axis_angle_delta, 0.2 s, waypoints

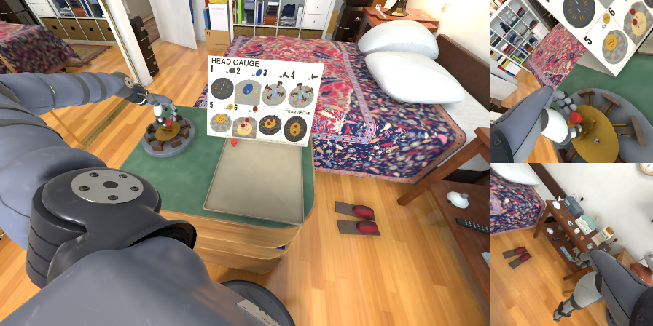R 540 -211 294, -1 0 -100, 80 -60 0, 96, tips 15 -12 123, 21 106 124, 4 106 125, -13 107 122, -28 104 102. L 393 695 66, -1 0 -100, -99 -16 1, 30, tips 15 -24 124, 24 -69 125, 6 -69 125, -10 -41 62, -21 -40 56. Base. Camera 109 49 554, 49 41 -77, 64 -77 0

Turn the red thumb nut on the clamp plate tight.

right position: 0.0 0.0 0.0
left position: 0.0 -0.1 0.1; rotation: 0.00 0.00 1.00 13.0; gripper: 2.9; index: 0.0 0.0 0.0; middle: 0.0 0.1 0.0; ring: 0.0 0.0 0.3; little: 0.1 0.0 0.2
base: 0.0 0.0 0.0
